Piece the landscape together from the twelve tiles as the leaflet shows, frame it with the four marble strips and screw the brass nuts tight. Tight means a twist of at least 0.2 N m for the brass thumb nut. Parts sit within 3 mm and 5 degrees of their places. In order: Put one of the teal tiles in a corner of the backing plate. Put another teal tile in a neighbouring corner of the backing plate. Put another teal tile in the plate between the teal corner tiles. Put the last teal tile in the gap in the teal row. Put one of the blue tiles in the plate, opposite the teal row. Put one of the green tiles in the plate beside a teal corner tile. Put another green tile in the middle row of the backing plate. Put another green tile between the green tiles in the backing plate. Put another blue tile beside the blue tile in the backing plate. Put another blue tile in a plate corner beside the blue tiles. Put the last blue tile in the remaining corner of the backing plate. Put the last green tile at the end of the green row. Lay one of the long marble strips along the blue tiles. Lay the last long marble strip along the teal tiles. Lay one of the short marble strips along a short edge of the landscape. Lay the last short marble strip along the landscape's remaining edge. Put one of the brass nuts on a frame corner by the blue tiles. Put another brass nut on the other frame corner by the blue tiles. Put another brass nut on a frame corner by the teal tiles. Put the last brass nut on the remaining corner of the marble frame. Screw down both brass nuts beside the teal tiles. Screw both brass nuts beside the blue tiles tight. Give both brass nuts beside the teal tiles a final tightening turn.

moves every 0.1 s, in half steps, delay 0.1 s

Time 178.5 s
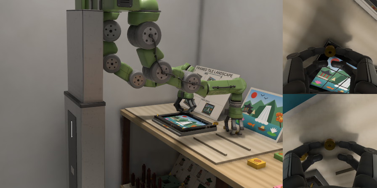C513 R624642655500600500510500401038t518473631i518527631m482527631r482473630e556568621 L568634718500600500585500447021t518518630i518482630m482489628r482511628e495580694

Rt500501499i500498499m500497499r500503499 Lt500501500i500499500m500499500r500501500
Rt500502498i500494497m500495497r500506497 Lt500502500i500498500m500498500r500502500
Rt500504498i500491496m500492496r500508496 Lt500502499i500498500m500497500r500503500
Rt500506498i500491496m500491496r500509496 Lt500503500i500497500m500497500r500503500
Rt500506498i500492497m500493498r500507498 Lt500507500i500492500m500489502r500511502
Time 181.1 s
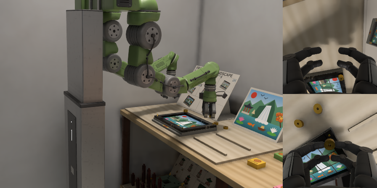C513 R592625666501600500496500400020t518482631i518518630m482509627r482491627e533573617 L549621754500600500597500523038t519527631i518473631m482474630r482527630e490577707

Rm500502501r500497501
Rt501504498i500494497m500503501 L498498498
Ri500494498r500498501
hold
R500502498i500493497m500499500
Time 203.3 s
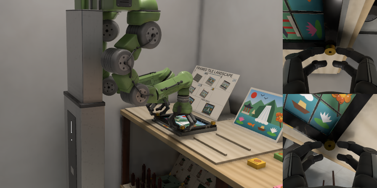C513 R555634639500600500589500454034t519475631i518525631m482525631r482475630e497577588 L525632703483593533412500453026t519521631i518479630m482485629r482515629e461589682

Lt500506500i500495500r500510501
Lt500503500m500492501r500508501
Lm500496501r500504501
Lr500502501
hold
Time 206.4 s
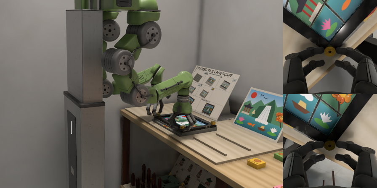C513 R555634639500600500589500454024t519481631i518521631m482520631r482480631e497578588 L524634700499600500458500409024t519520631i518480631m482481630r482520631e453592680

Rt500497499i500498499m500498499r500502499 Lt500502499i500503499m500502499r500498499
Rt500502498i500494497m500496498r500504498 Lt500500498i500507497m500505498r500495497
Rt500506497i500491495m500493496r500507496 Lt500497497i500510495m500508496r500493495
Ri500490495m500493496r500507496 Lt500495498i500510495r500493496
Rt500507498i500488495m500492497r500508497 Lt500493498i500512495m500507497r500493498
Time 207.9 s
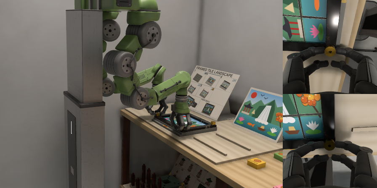C513 R553634641501600501535500406021t519481630i518518631m482511629r482489629e498581588 L526634702499600500409499459021t519519630i518482631m482489629r482511629e455590681

R501498518502616502500t500503499i500493497m500499499r500501499 L516500499498612500500t499498499i500506498
R505500516502616500500t500504498i500491496m500497498r500503498 L514500495498612500500t499497498i500506497m500501499r500499499
R507500517500616500500t500505498 L513500493500614498500t500496498i500507497m500502499r500498499
R511498513500616500500i500490496m500497499r500503499 L511500491500612498500t500495498i500508496m500503498r500497498
R513498511500616500500m500498499 L509500487500612500500i500509496m500503498r500497498
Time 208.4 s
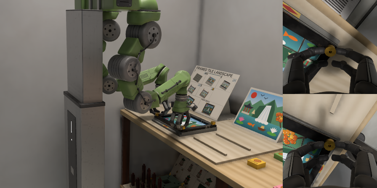C513 R554634645501600501434501425021t519481630i518518631m482510628r482490628e501586591 L530634702499600500418499558021t518519630i518482631m482489629r482512629e458586682

R515498507500616500500i500491496 L507498485500612500500
R516498503502616500500 L503498484498614500500m500501500r500499500
R516498499502616500500i500493497m500501501r500499501 L499498484498612500500
R516500495500616502500t500503498m500502501r500498501 L497498484500612498500i500508497m500499501r500501501
R515500491500616502500t499503499i500494498m500503502r500497501 L493498485500612498500t500496498i500507497
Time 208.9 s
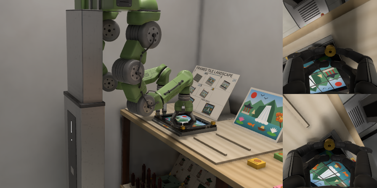C513 R558633647501600501403501522020t519481630i518518631m482509627r482491628e504590594 L532634698499600500509500600021t518519630i518482631m482491627r482509628e458583682

R513498489500616500500i500495498r500497501 L491500485498612500500t500497498i500506497m500498501r500502501
R511498487500616500500t500503499m500502501 L489500487498612500500t500498499i500506498m500498501r500502501
R507500485500616500500 L485498491500612500500i500505498m500498501r500502501
R503500482500616500500e500508500 L484498495500612500500e480458496
R499500482500616500500t500504498i500494497m500499499r500501499e492508493 L484500497498612500500i500506498e482462497
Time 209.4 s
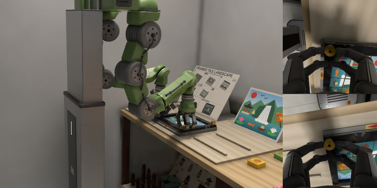C513 R561633644501600501474500596021t519481631i518518631m482512629r482488629e505594596 L529634694500600500590500543021t518519630i518482631m482489628r482511629e454579681

R495500484502616500500i500493497e490506493 L482500501498612500500t500497499i500507497e484490497
R491500483502616500500m500498499r500502499 L482498503500612500500m500501500e484504497
R489498485500618502500t500505498i500492496m500498499r500502499e494510496 L483498507500612500500i499508496r500499499e486508497
R485500489500618502500i500491496m500498499r500502499 L487500509500612500500t500496498
R483500491500616500500 L489500511500612500500
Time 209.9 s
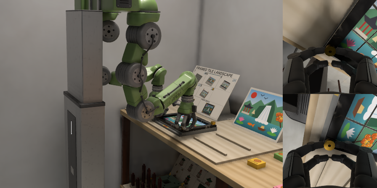C513 R560634640501600501573499569021t519481630i518518631m482510628r482490628e503596594 L525634695499600500583501444021t518519631i518482631m482489629r482512629e450575680

R482498495502608500500i500492496 L491498513500614500500i499507497
R488498497502568500500 L495498516498614500500i499507497
R494500500500524500500t500504498i500493497m500501501r500499501 L497498514498606500500
R498500500m500502501 L499498510500566500500
R498498498500500500500t500503498i500494497r500498501 L498498502502524500500
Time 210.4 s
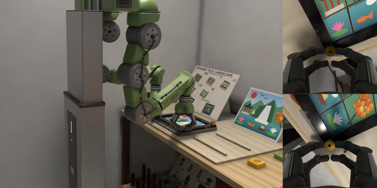C513 R557634638501600501600499502020t519481631i518518631m482509627r482491627e501598592 L523634698500600499496499400021t518519630i518482631m482490629r482511628e449571680

R498498498t500503499i500494498m500502501r500498501
L498500498500500500500t500497498i499507497
Rt500502499i500496498 Lt500498499i499505498
Rt500501500i500498500m500499500r500501500 Lt500499500i500502500
R500500500500490500500t500499500i500501500m500500499r500500499 L498498498500490500500t500501500i500499500m500499500r500501500
R506500500500450500500m500501500r500499500 L499498492500450500500t500501500i500499500m500498500r500502500
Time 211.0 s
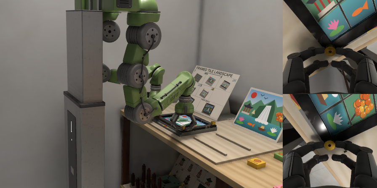C513 R557633638501600501600499502022t519481631i518519631m482512629r482488629e501598592 L523634699499600500485500401022t518519630i518482632m482490629r482511628e449571680

R512500503500408500500t500498500i500502500m500502500r500498500 L501500484500408500500t500502499i500498499m500497500r500503500
R513500507500388500500t500497499i500502499m500503500r500497500 L503500482502386500500t500502499i500498499m500497500r500503500
R513498509498384498500t500496499i500504499m500507500r500493500 L505500484502382500500t500504500i500496500m500493501r500507501
R511498511498384498500t500498499i500502499m500508501r500492501 L511498485500380500500t500501500i500497499m500492501r500507501
R509498515500384500500t500501500m500507502r500493502 L513498487500380500500t500500501i500499500r500506502
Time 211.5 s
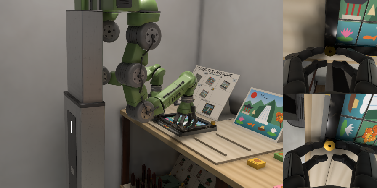C513 R560634640500600500570499572028t519477630i518522631m482515628r482485628e503596594 L524634696499600500560501420028t518522630i518478631m482485629r482515628e449575680

R505498516500384500500i500499500 L515500491500380500500m500496501
R501498518500384498500 L516500495502382500500i500501500r500502501
R497500518500384498500 L516500499502382500500
R493500515500384500500 L516498503502380500500
R489498513500384500500 L515498507500380500500m500499500
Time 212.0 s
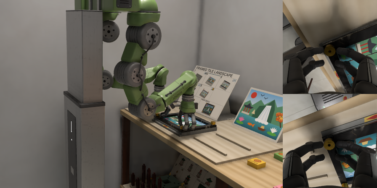C513 R562634644501600500470500595028t519478630i518522631m482521630r482479630e505593596 L528634694499600500599501517029t518523631i518477631m482479630r482521630e454581681

R485498511500384498500 L513498511500382498500
R483498509500384498500 L509500513500382500500
R482500505500384498500 L507500515502382500500
R482500503500384500500 L503500516502382500500
R482498499498384500500 L499498518500382500500
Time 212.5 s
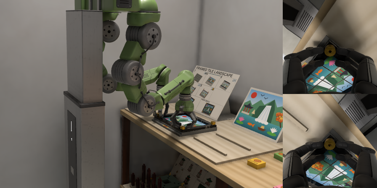C513 R558634647501600501402501518028t519478630i518522631m482521630r482479630e504590595 L532634697499600500529500596029t518523631i518478631m482478630r482521630e458586682

R482498495498384498500 L495498518500382500500
R483500491500384498500 L493500515502382500500
R485500487500384500500 L489500513502382500500
R487498485500384500500e483468485 L485498511500380500500e498510500
R491498483500384500500e485472485 L483498509500380500500
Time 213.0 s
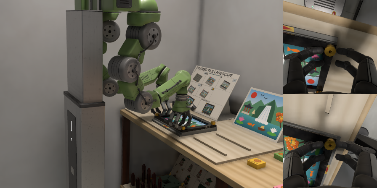C513 R554634646501600500437501422028t519478630i518522631m482521630r482479630e501586591 L531634701500600500428500569029t518523631i518478631m482478630r482521630e459591682

R495500482500384500500e487478487 L482500505502382500500
R499500482500384498500 L480502498502382500500
R501498482500384498500 L482498497500382500500
R505500484498384500500 L483498493500382500500
R509500485498392500500 L483500491500390500500
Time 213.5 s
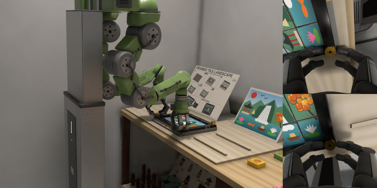C513 R553633641501600501539501408028t519478630i518522631m482521630r482479630e497579588 L526634702500600500406500467029t518523631i518478631m482478630r482521630e456594681

R507500490500432500500 L490500493500430500500
R500500496500474498500
R498498500
hold
Rt500504500i500497500m500498500r500502500 Lt500497500i500503500m500503500r500498500
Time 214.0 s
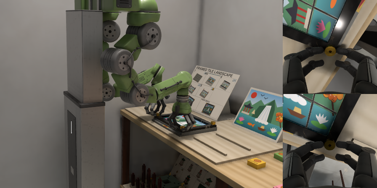C513 R555634639501600500580499440028t519478630i518522631m482521630r482479630e497577588 L524634701500600500436500424029t518523631i518478631m482478630r482521630e455596681

Rt500506500i500495500m500495500r500504500 Lt500494500i500505500m500505500r500495500
R498500500500504500500i500495500r500504500 L498500500500504500500i500505500
R496500502500520500500t500499500i500500499m500495500r500504500 L500500502500520500500t500501499i500505499m500505500r500495500
R496500504500542500500t500500499i500497498m500499499r500501499 L504500504500542500500t500500498i500504498m500502499r500498499
R493500508502574502500t500503498i500492497m500496498r500504498 L510500505500572500500t500497497i500508496m500505497r500495497
